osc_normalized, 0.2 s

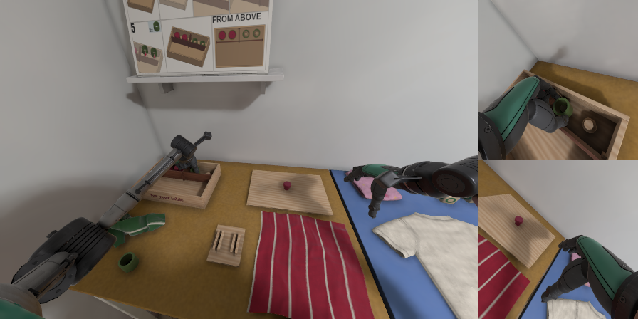R 548 -224 129, 10 5 -99, 96 25 11, 96, tips 15 -12 123, 21 106 124, 4 106 125, -13 107 122, -28 104 102. L 652 371 42, 16 -11 -98, -55 -84 0, 21, tips 16 -22 124, 15 -71 125, 7 -45 63, -10 -43 56, -22 -42 51. Base. Head 14 26. Camera 165 22 491, 78 22 -58, 24 -97 -4

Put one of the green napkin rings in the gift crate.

[0.000, 0.000, 0.000, 0.000, 0.000, 0.000, -1.00, 0.000, 0.000, 0.000, 0.000, 0.000, 0.000, 0.000, 0.000, 0.000, 0.000, 0.000, 0.000, 0.000, 0.000, 0.000, -0.001, 0.001, -0.032, 0.000, 0.000, 0.000, 0.88, 0.000, 0.000, 0.000, 0.000, 0.000, 0.000, 0.000, 0.000, 0.000, 0.000, 0.000, 0.000, 0.000, 0.000, 0.000, 0.000, 0.000, 0.000, 0.000, 0.000]
